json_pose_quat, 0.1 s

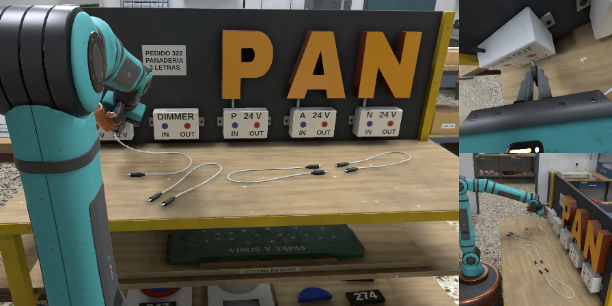R 674 -124 84, 61 16 -78, -29 -87 -40, 10. Camera -458 -14 440, 86 -36 -37, -38 -92 1
{"arm": {"position": [0.674, -0.124, 0.084], "rotation": [0.153, -0.919, 0.206, -0.298], "gripper": 0.010}}

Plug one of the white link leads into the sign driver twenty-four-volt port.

{"arm": {"position": [0.685, -0.128, 0.083], "gripper": 0.000}}
